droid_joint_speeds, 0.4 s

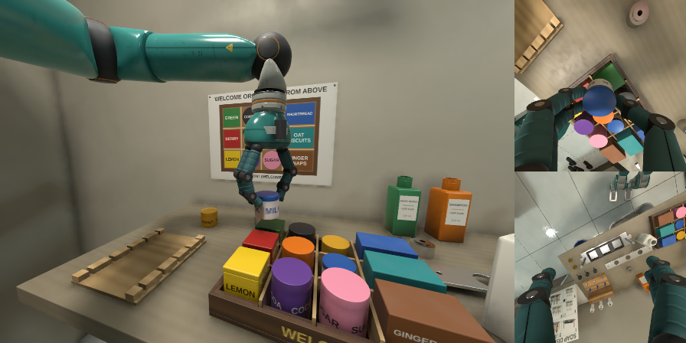R joints 137 70 -92 67 118 -115 -60, 476 -305 426, 0 0 -100, 0 100 0, 126, tips 0 -75 146, 12 74 147, -12 74 147. L joints 95 76 -75 114 -80 86 38, 428 245 129, 0 1 -100, 94 -35 0, 37, tips 0 28 145, 12 -27 146, -12 -26 146. Torso joints 468. Base. Head 40 8. Camera 178 60 218, 76 64 -14, 64 -77 0

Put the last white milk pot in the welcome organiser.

[0.00, 0.00, 0.00, 0.01, 0.00, 0.00, 0.00, 0.00, 0.000, 0.000, 0.000, 0.000, 0.000, 0.000, 0.000, 0.000, 0.000, 0.13, -0.63, -0.04, -0.13, -0.08, 0.01, 0.37, 0.82, 0.000, 0.000, 0.000, 0.000, 0.000, 0.000, 0.000, 0.000, 0.000, 0.001, 0.000, 0.000, 0.000, 0.00, 0.00]
